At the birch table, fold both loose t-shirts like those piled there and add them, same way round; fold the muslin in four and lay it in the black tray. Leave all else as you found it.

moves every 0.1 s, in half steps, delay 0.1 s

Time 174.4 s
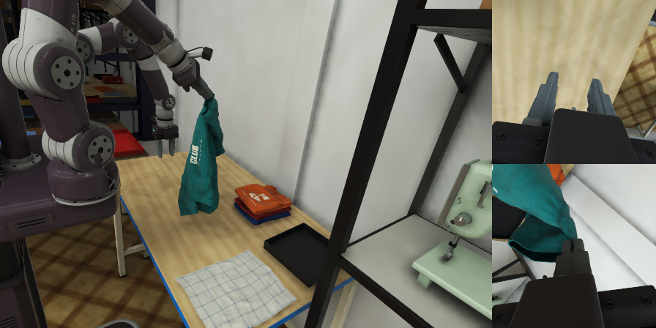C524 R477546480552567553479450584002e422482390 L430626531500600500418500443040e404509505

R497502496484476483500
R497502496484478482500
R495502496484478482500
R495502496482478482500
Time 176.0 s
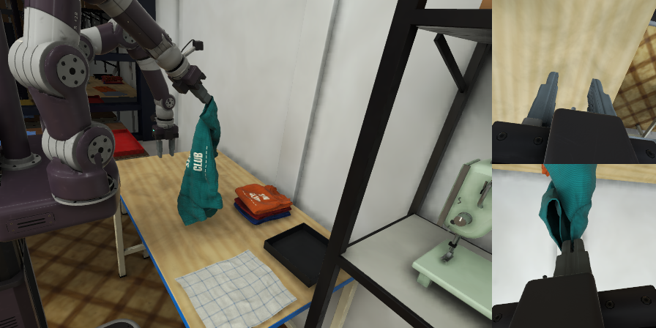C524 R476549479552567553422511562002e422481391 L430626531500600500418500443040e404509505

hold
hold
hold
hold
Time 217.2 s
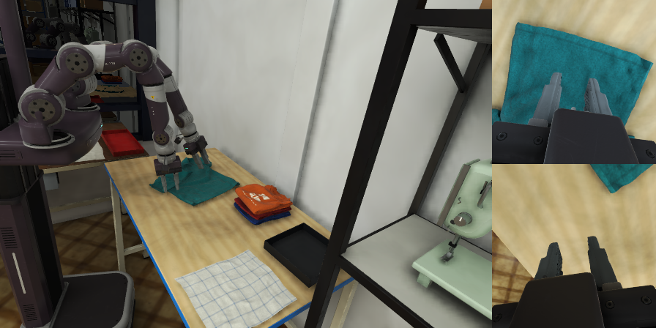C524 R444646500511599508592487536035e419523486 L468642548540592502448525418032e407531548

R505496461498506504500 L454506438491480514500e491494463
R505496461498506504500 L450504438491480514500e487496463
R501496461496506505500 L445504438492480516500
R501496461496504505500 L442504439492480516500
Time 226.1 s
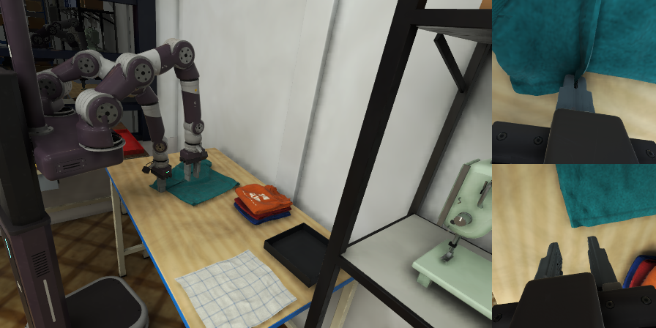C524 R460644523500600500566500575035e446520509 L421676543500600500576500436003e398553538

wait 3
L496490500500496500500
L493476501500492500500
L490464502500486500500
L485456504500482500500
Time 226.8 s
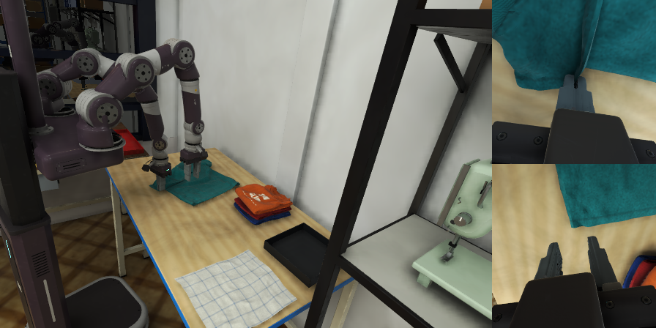C524 R460644523500600500566500575035e446520509 L420673543500600500579500439003e398551538

L480456506500480500500
L479460508500478500500
L476464509500474500500
L469468510500472500500
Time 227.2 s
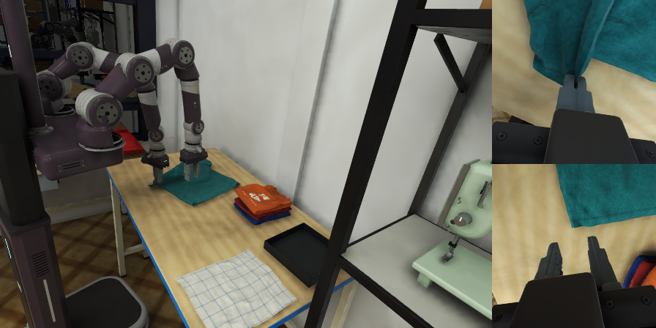C524 R460644523500600500566500575035e446520509 L416664544500600500588500453003e395541539

L464470511500472500500
L462470515500472500500
L457474517499472502500
L454478518499474502500
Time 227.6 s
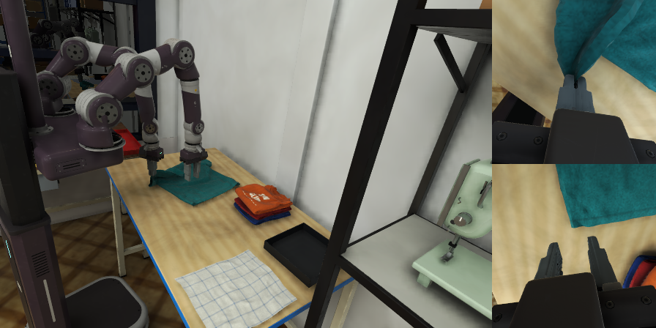C524 R460644523500600500566500575035e446520509 L409657547500600500596500473003e390533541

L462486515500480500500
L471492510500486500500
L484494506500492500500
hold
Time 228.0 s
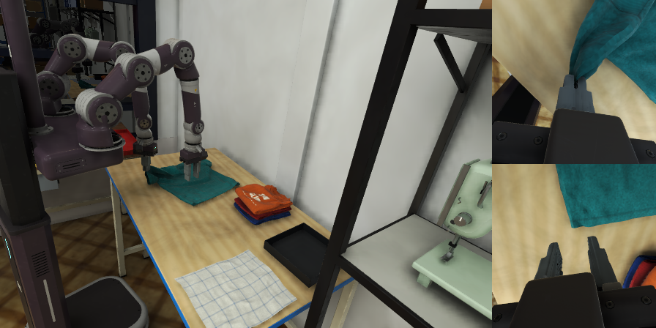C524 R460644523500600500566500575035e446520509 L401655550500600500599500487003e386529545

hold
hold
hold
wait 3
L493496506500496500500
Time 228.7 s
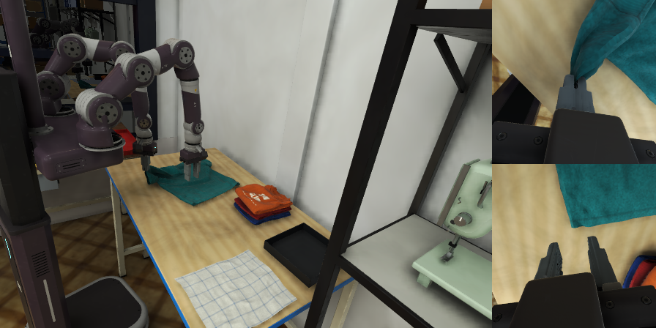C524 R460644523500600500566500575035e446520509 L401655550500600500599500487003e386529545

L487492514500492500500
L480488524500484500500
L474486532500478500500
L471490537500476500500
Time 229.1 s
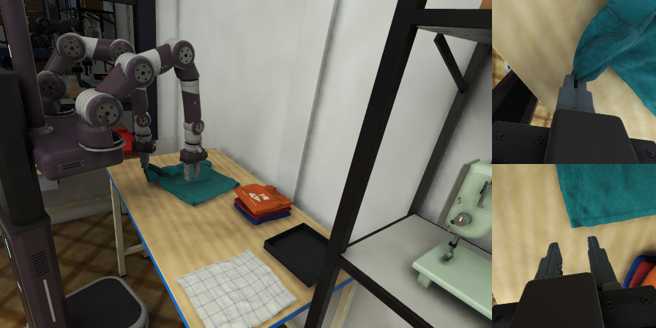C524 R460644523500600500566500575035e446520509 L398653554500600500600500496003e384528547

L473492538500476500500
L473496534502476501500
L473500529502476501500
L470508526500476500500
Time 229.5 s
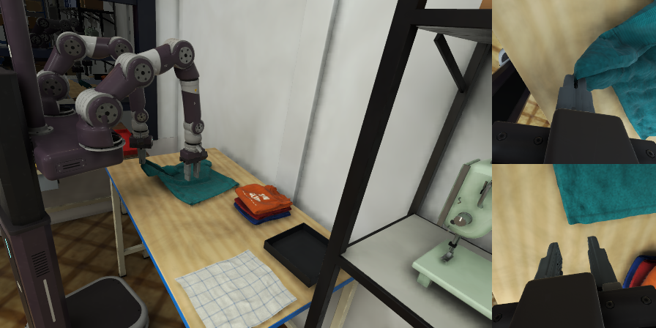C524 R460644523500600500566500575035e446520509 L393652562500600500599500514003e380526554

L465518523500478500500
L463526518500478500500
L462532511500478500500
Re498502499 L467536500500482496500e512530539
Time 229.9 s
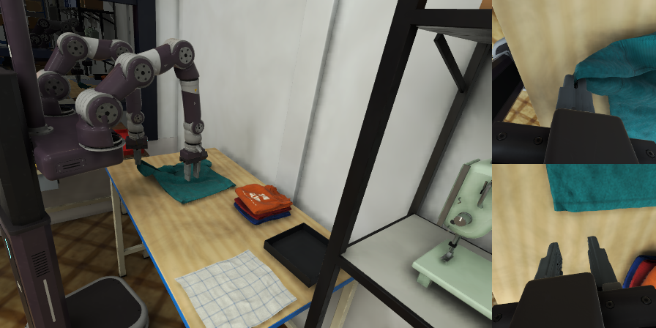C524 R460644523500600500566500575035e446520509 L386656567500600500595500531003e377529560

Re496502498 L476534491497486492500e521530545
L482534482495488487500
L483534481495492482500
L486534478493494481500
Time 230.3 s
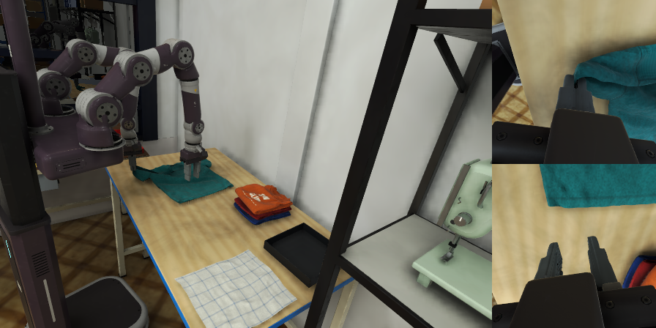C524 R460644523500600500566500575035e446520508 L381665565507600498591494541003e379536568

L487532476493494483500
L492524480495496487500
L495514487498498490500
hold
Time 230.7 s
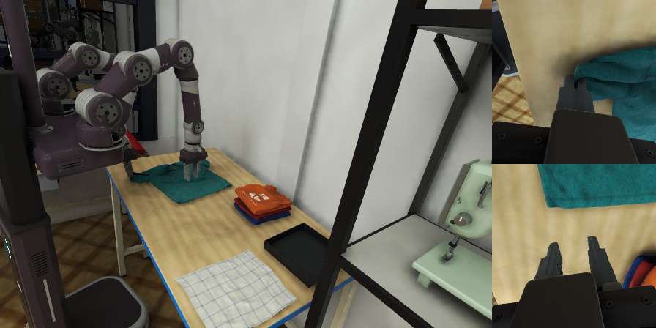C524 R460644523500600500566500575035e446520508 L379671561519598494588486545003e376545573

L497500496
hold
hold
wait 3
L502506496
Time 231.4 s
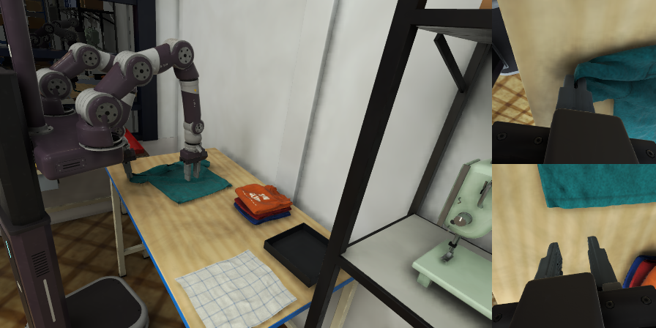C524 R460644523500600500566500575035e446520508 L378672560520598493588485545003e376547574

L504512495500498500510
L504508497
L503500499500500500509
L498494499
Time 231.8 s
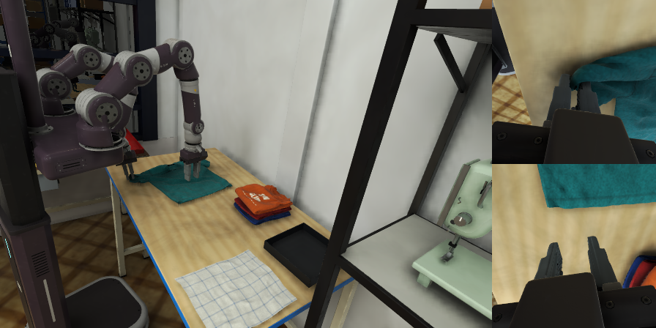C524 R460644523500600500566500575035e446520508 L379673560520598494588486546022e377549573

L496492498500500500504
L496486498
L496480500
L493470501
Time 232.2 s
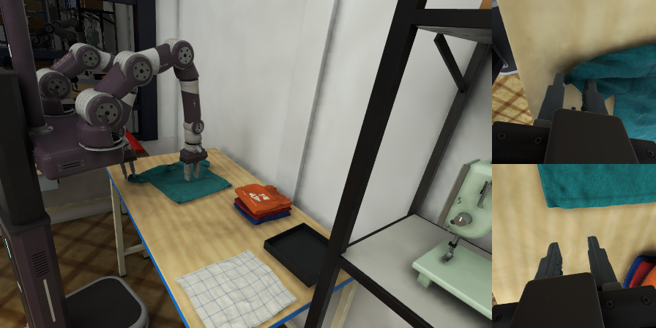C524 R460644523500600500566500575035e446520508 L379671560519598493588486546026e377547573

L490462502
L493474501
L496492498500500500503
hold
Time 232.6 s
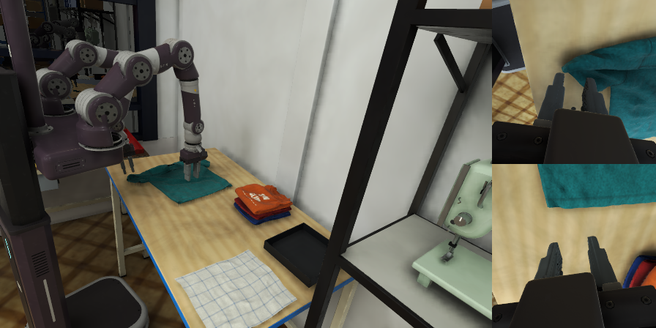C524 R460644523500600500566500575035e446520508 L378665560520598494588485546027e374540573

hold
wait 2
L498498499
L498496499
L501488503501498503500
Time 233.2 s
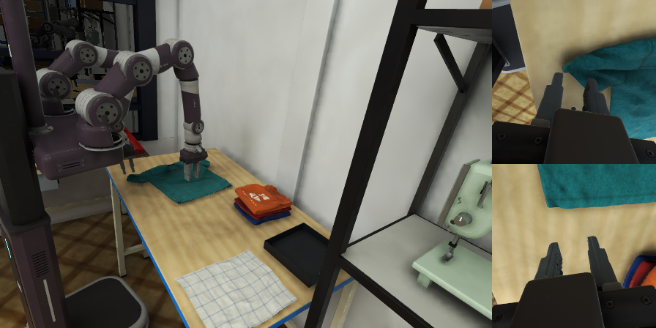C524 R460644523500600500566500575035e446520508 L378665560519598494588486546029e374541573

L504476506502496510503
L510462511505492518500
L516454517507488523500
L522464524508486521500
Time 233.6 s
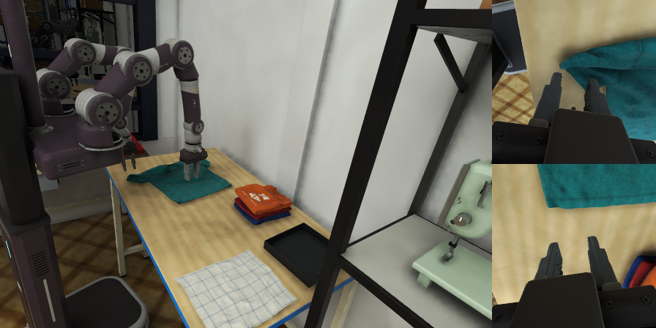C524 R460644523500600500566500575035e446520508 L379661562512599496587491548032e376534569

L529478527506486516503
L540490532500486509500
L550496539499486502500
L557498547500486500500
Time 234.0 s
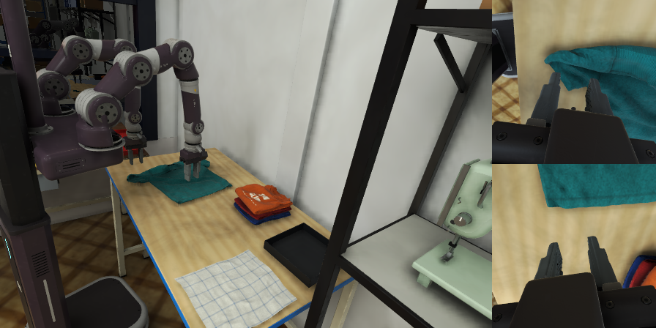C524 R460644523500600500566500575035e446520508 L386655568500600500582500557035e379528563

L563498550500486500500
L563498550501486498500
L561500549501486498500
L557506543501490498500
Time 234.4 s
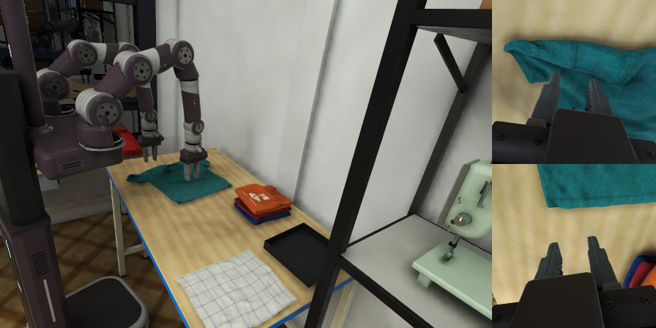C524 R460644523500600500566500575035e446520508 L400655579500600500575500566035e382531565

L551514537503494499500
L538520527
L524520516
L508512506
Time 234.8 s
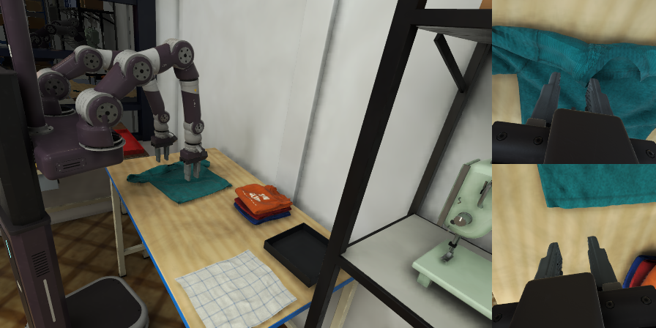C524 R460644523500600500566500575035e446520508 L411659587499600500571500570035e386539567

L501502503501500498500
hold
hold
L499510497
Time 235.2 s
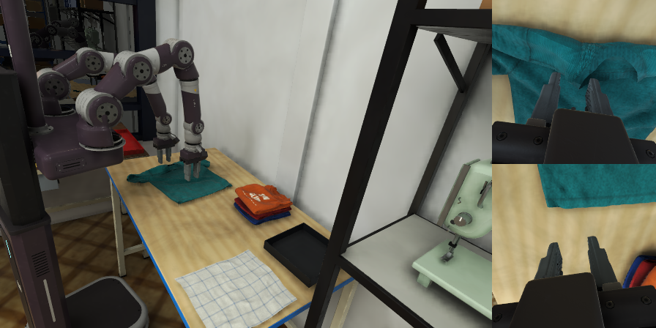C524 R460644523500600500566500575035e446520508 L413660588500600500571500570035e386541568

L499522497500502500500
L501530498
L503534499500502500500
L504536497
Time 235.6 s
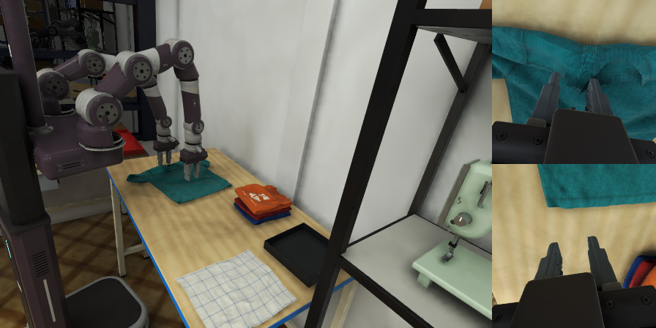C524 R460644523500600500566500575035e446520508 L413665588500600500572500570035e387545568

L502536496500504500500
L502530496
L501524498501502498500
L499514497
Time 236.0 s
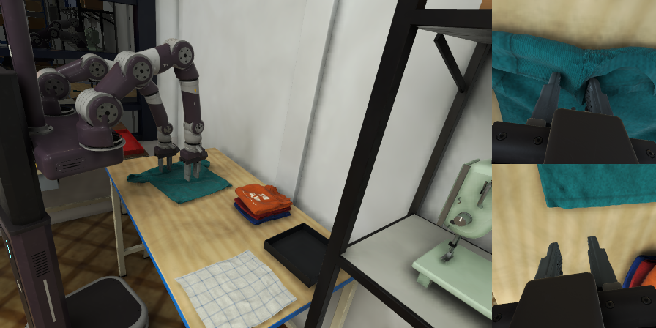C524 R460644523500600500566500575035e446520508 L414673588499600500573501568035e389553569

hold
hold
hold
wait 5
L498498499500500500494
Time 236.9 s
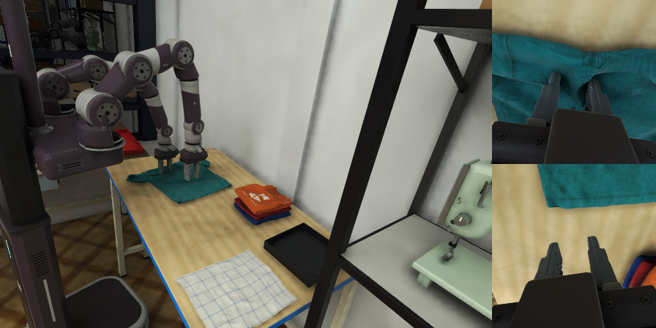C524 R460644523500600500566500575035e446520508 L414675587500600500574500568035e389555569

hold
hold
hold
L499500497500500500494
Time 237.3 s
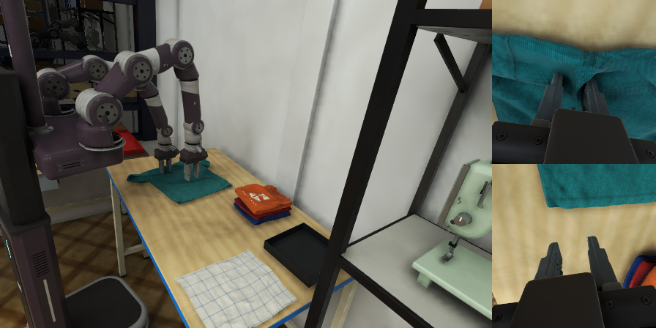C524 R460644523500600500566500575035e446520508 L414675587500600500574500568029e389555569

hold
L498498499
hold
L498498499500500500494
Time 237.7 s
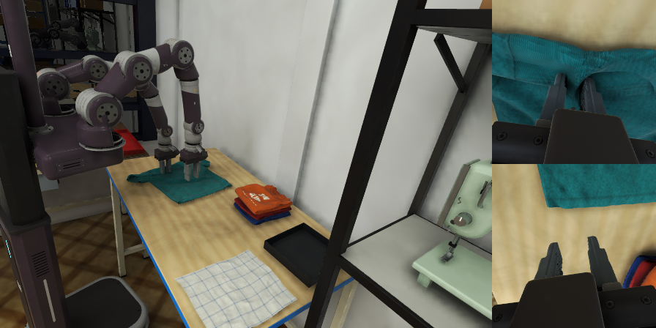C524 R460644523500600500566500575035e446520508 L414675587500600500574500568023e389555569

hold
hold
hold
L498498499500500500494
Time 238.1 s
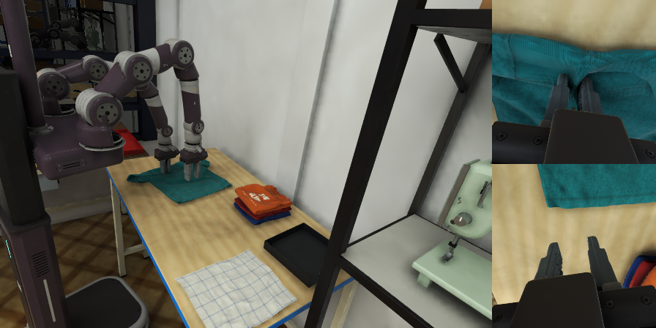C524 R460644523500600500566500575035e446520508 L414675587500600500574500568017e389555569

hold
L498498499500500500496
hold
L498498499501500498495
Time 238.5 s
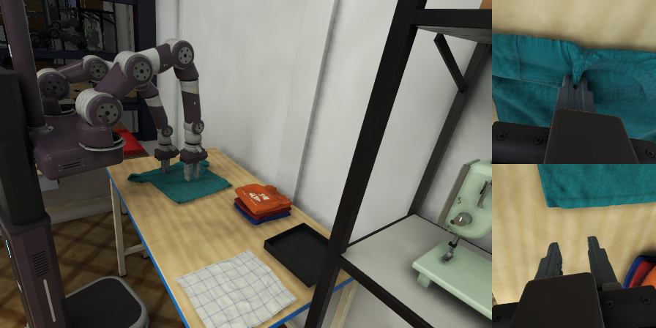C524 R460644523500600500566500575035e446520508 L414675587500600500574500568004e389555569

hold
L498498499500500500500
hold
hold
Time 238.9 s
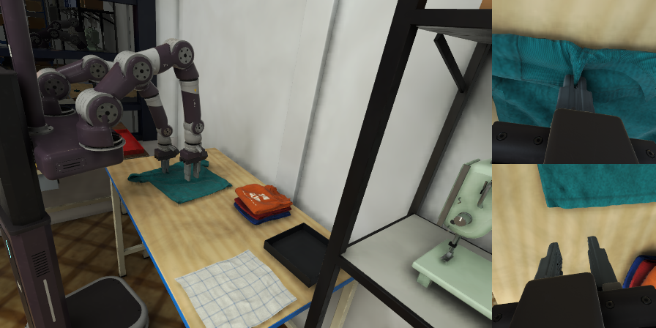C524 R460644523500600500566500575035e446520508 L414675587500600500574500568003e389555569

hold
L498494499
L497488501498500499500
L494478504497498496500
L492470507495496496500
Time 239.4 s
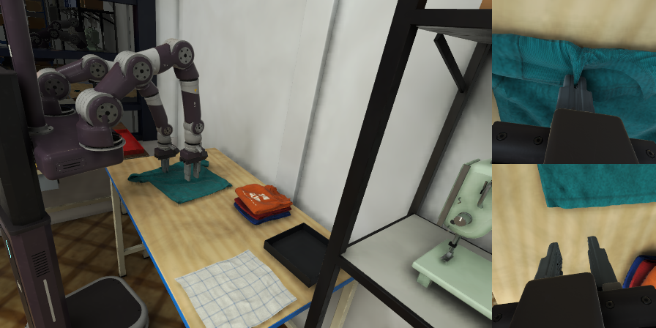C524 R460644523500600500566500575035e446520508 L414673588501600499573500568003e389554569

L489464508494496495500
L488462512493496492500
L485466513493498492500
L482470514490498493500
